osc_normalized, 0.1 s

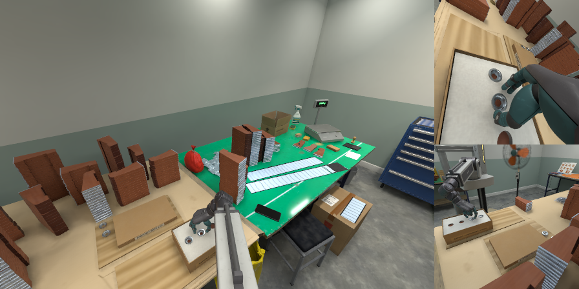R 480 -227 102, 2 1 -100, 71 71 2, 46, tips 15 14 122, 24 75 123, 6 75 123, -7 29 66, -17 31 58. Base. Camera 18 106 904, 63 -62 -48, -70 -71 0

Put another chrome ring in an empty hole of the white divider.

[0.066, 0.057, 0.044, 0.000, 0.000, 0.000, -0.19, 0.000, 0.000, 0.000, 0.000, 0.000, 0.000, 0.000, 0.000, 0.000, 0.000, 0.006, 0.005, 0.000, 0.000, 0.036, 0.000, 0.000, 0.000]
